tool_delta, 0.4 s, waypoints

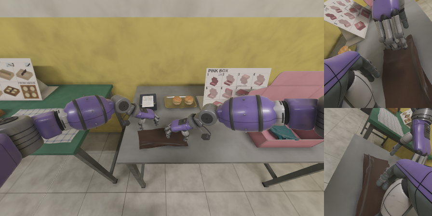R 76 508 294, 0 100 0, -96 0 27, 70, tips 15 5 124, 21 89 126, 4 89 125, -12 90 122. L -72 507 365, 1 100 0, -92 1 -38, 70, tips 15 -5 124, 21 -89 126, 4 -89 126, -13 -90 122. Base. Head 0 45. Camera 581, 0 71 71, 100 0 0

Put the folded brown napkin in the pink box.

R515561527500501464501t500500500i500500500m500500500r500500500 L514439527500500536499t500499500i500501500m500501500r500501500 B500500500 E500500
